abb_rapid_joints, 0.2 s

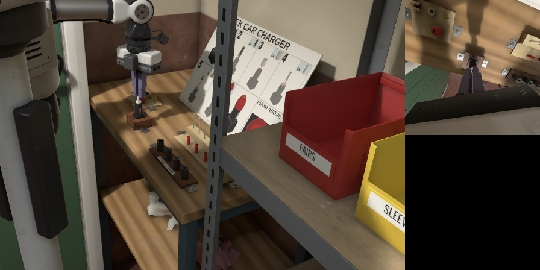R joints -65 100 91 104 80 88 -36, 721 112 946, -2 0 -100, -4 -100 0, 5. Torso joints 642. Base. Camera -182 -533 1447, 78 39 -49, 47 -88 5
MoveAbsJ [-65.4,99.6,90.7,103.9,80.3,87.7,-36.1], vmax, fine, tool0;
g_MoveTo 5.2;
Set_torso [642.2];
Set_base [0.0,0.0,0.0];

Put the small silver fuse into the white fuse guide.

MoveAbsJ [-65.3,99.2,91.2,104.0,80.7,87.3,-36.1], vmax, fine, tool0;
g_MoveTo 6.4;
